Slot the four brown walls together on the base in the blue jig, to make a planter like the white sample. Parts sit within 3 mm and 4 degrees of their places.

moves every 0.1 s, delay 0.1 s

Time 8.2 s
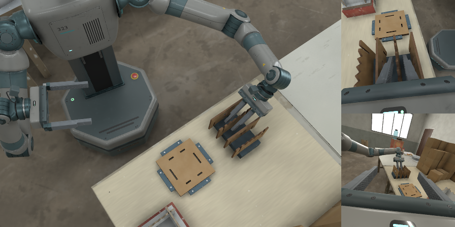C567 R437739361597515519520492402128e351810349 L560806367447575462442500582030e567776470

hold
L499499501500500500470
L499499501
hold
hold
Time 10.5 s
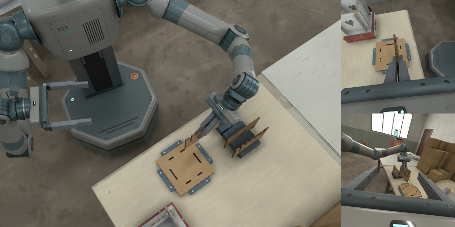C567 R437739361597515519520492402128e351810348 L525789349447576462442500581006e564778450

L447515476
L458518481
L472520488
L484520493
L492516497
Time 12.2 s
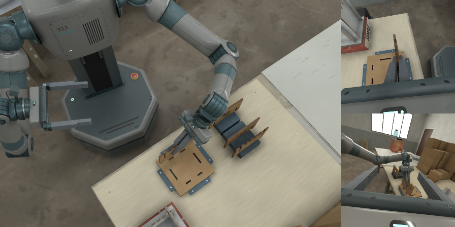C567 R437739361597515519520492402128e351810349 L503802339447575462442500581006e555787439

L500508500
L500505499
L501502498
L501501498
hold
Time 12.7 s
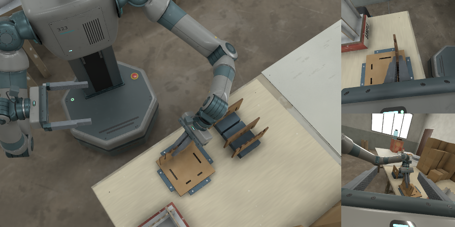C567 R437739361597515519520492402128e351810349 L504805338447575462442500581006e554789440

L500501499
L499503501
L499505501
L499507502
L499508502
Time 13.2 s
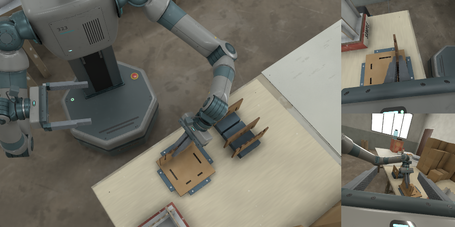C567 R437739361597515519520492402128e351810349 L504806338447576462442500581006e554790440

L499508502
L499507501
L499504501
hold
hold
L499502501
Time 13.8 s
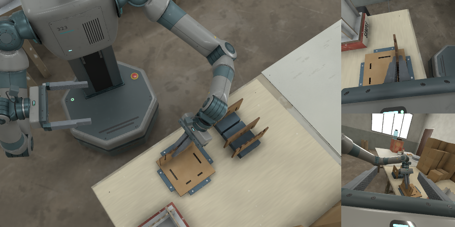C567 R437739361597515519520492402128e351810349 L504808338447575461442501581006e554791441

L499500500500500500524
hold
L499498500
hold
L500496501
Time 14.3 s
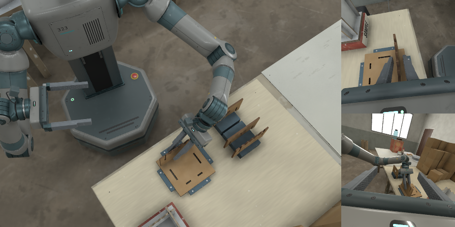C567 R437739361597515519520492402128e351810348 L504808338447575461442501581030e554791441

L501494502
L502489502
L504479504
L507469506
L512460508
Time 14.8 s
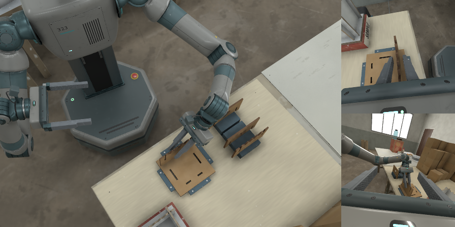C567 R437739361597515519520492402128e351810349 L505804339447575461442501581030e555789441

L518456510
L528459511
L538466510
L549476510
L558485511
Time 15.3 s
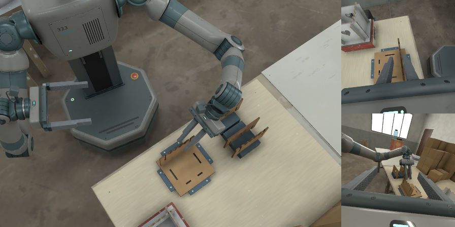C567 R437739361597515519520492402128e351810349 L515789342447575461442501581030e560781441

L564491511
L567495511
L568497511
L568499511
L569499511501499499500e506485500
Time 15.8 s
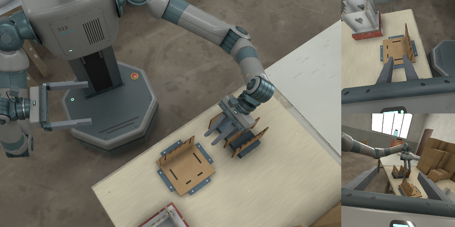C567 R437739361597515519520492402128e351810349 L540786346446575462442500582030e565774447

L568499511
L568499510
L567499510
L563499510
L555499509
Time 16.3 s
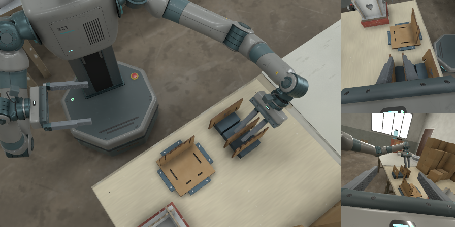C567 R437739361597515519520492402128e351810348 L568786350446575462442500581030e567767447

L543499507
L530499505
L517499503
hold
hold
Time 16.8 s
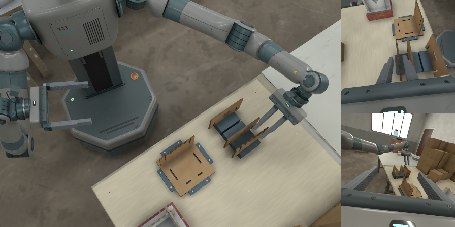C567 R437739361597515519520492402128e351810348 L583786353447575462442500581030e568760443

hold
hold
L496503499
L493509498
L489519494
L485528491
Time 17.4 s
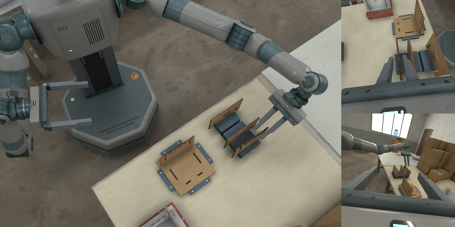C567 R437739361597515519520492402128e351810348 L582788352447576462442500581030e568760443

L482534489
L481537489
L483533491
L486527493
L491519496
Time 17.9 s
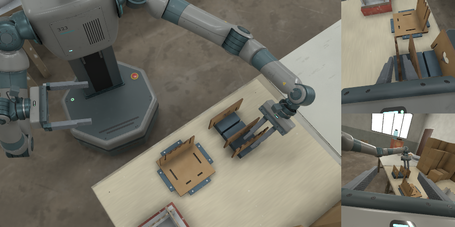C567 R437739361597515519520492402128e351810348 L576802348447576462442500581030e566768443

L494512498
L496506499
hold
L498500500
L499499500500500500470
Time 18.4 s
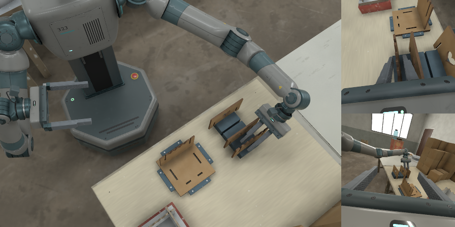C567 R437739361597515519520492402128e351810348 L575806347447576462442500581030e565771443

hold
hold
hold
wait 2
L498494501
L498487501
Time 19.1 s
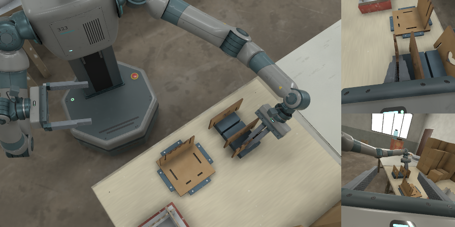C567 R437739361597515519520492402128e351810348 L575806347447576462442500581006e565771443

L498475501
L498464500
L494456498
L488454494e500485487
L477461487
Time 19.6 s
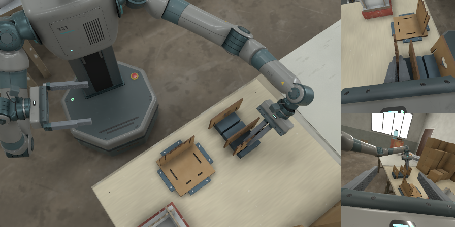C567 R437739361597515519520492402128e351810349 L574795346447576462441500581006e566767442

L464471481
L452485473
L443496468
L438503465
L436506464
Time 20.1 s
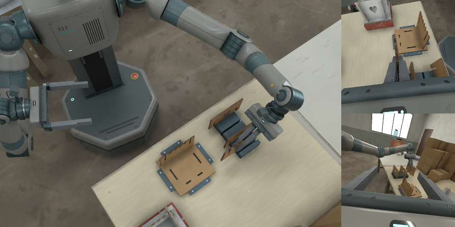C567 R437739361597515519520492402128e351810349 L558787337447576462441500581006e564766437

L435506464
L436506464
L437509465e477515467
L441511467e476515468
L450515472
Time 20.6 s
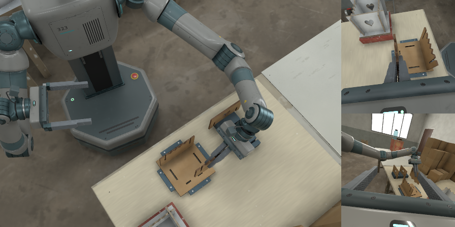C567 R437739361597515519520492402128e351810349 L534791322447576462442500581006e557772426

L461518478
L474520486
L485520493
L492516497
L497511499
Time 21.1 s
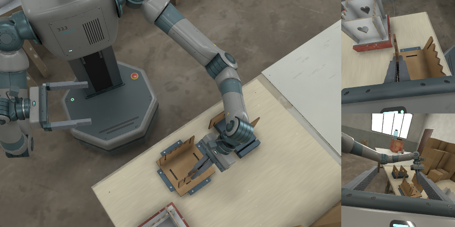C567 R437739361597515519520492402128e351810349 L521799315447576462442500581006e550777420

L499506501
L499503501
hold
hold
hold
L500501501
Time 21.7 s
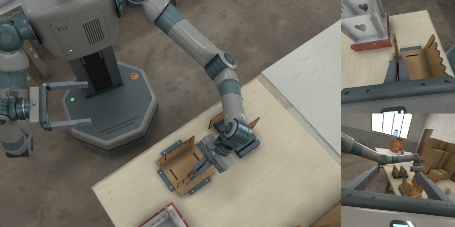C567 R437739361597515519520492402128e351810349 L520801314447576462441500581006e550779420

L501505501500501500500
L501508501
L500509500
L500508501
L499505502
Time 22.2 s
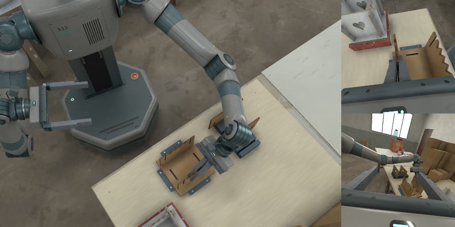C567 R437739361597515519520492402128e351810349 L521804314447576462442500582006e549780420

hold
L498501503
hold
L498501503
L499502502
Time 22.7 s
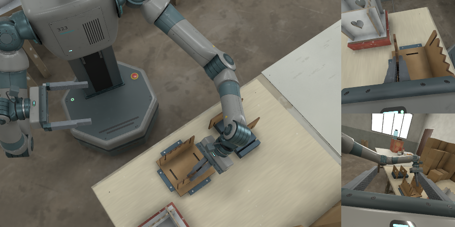C567 R437739361597515519520492402128e351810349 L521805315447576462442500581006e549781421

L500504501
L500506500
L500507499
L500508500
L500507500
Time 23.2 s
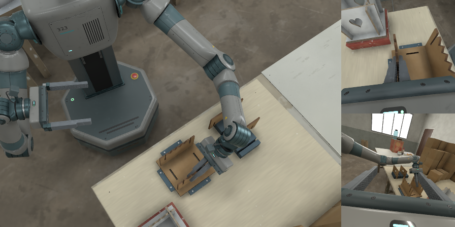C567 R437739361597515519520492402128e351810349 L521807315447576463442500582006e549781421

L500505500
hold
hold
L500501501
L500499501500500500524
hold
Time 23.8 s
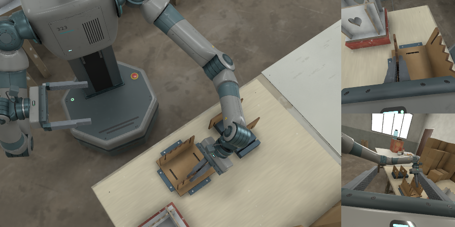C567 R437739361597515519520492402128e351810349 L521808315446576462442500582006e549782421

hold
L499496501
L499496501
L501494502
L503489503
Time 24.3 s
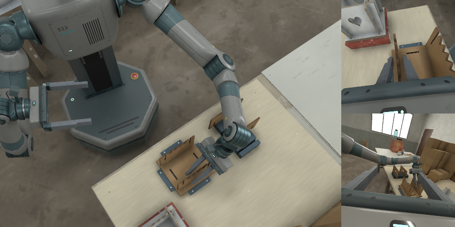C567 R437739361597515519520492402128e351810349 L521808315446576463442500582030e549782421

L506479505
L509469508
L515461512
L521457517
L528460525e515482511
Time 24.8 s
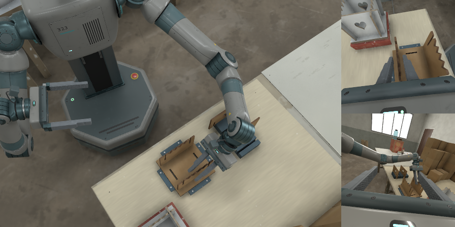C567 R437739361597515519520492402128e351810349 L524800317447576462442500582030e552778422

L535466531e517485518
L542475538e519489526
L547483543
L551490545499500501500
L552495547
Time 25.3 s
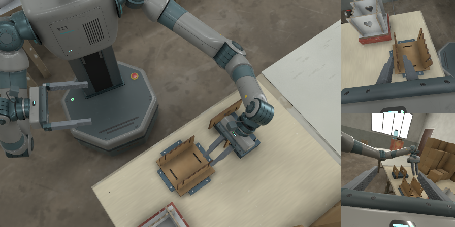C567 R437739361597515519520492402128e351810349 L538787329447576462442500582030e559772430

L552497547
L552498548
L552498547500500501500
L551498547
L548498543
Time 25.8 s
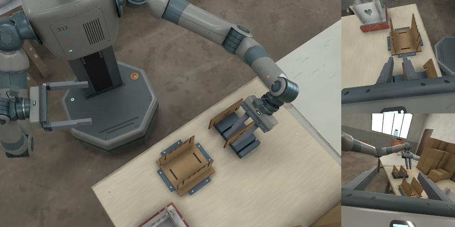C567 R437739361597515519520492402128e351810348 L559786347446575461442500582030e566769446

L542498539499500500500
L532499530
L522499522
L512499513
hold
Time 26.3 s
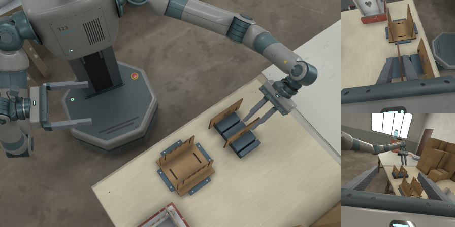C567 R437739361597515519520492402128e351810348 L575786362445574461442500581030e570765456

hold
L500498501
hold
hold
L496503499
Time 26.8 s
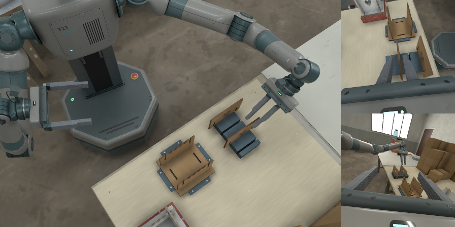C567 R437739361597515519520492402128e351810348 L577786363445574461442500582030e570765457

L493509497
L488520494
L484528491e493519496
L481535489
L480537488500499500500
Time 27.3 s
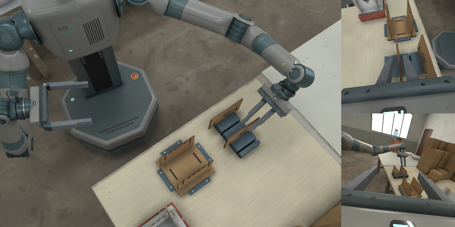C567 R437739361597515519520492402128e351810348 L573793361445574461442500582030e569768457

L482534490
L485528492
L490520495500500500500
L493513497
hold
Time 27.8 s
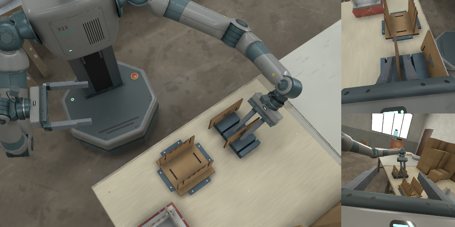C567 R437739361597515519520492402128e351810349 L568805357445574461442500581030e566775457

hold
L498500501
L499500501500500500470
hold
hold
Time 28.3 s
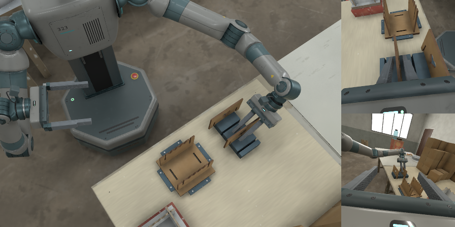C567 R437739361597515519520492402128e351810349 L567806357445574461442500581013e566776457

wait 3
L498494500
L498488500
L498476500
L499465500
L497454499500498500500
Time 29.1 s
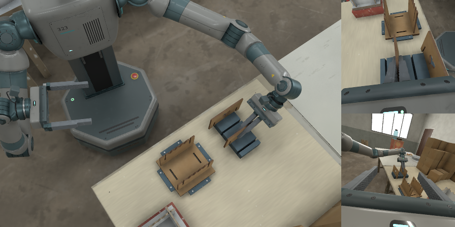C567 R437739361597515519520492402128e351810349 L567804357445574461442500581006e566775457

L494450497500496500500
L487452493500492500500
L481459488500488500500
L475468483500483500500
L470475480499479501500
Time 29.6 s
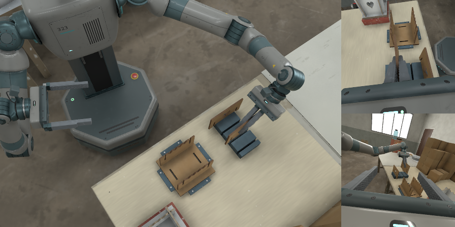C567 R437739361597515519520492402128e351810349 L564786355448574457436500577006e568769456

L467480478499477501500e498507504
L465482477499476501500e497508500
L465483477499475500500e497506494
L465483477499475500500
L465483477499475500500
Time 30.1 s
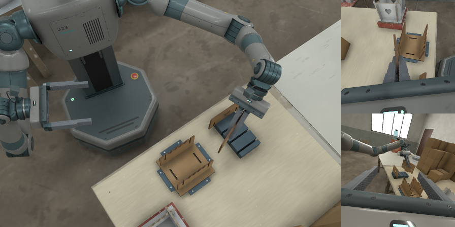C567 R437739361597515519520492402128e351810349 L552779346464574443415500553006e568770457

L466483478499475501500
L466482478499475501500
L466483478500475501500
L467483478500475500500
L466483479500475500500
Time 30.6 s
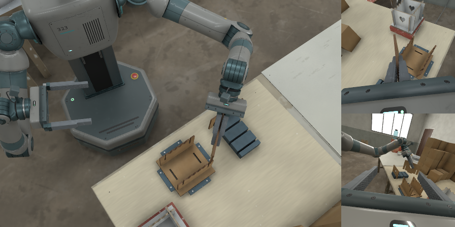C567 R437739361597515519520492402128e351810349 L539773337485574434402500522006e566771449

L466483479499475500500
L466484480499475500500
L466488480500475500500
L467492481500475500500e476483445
L466497481500475500500e478475449
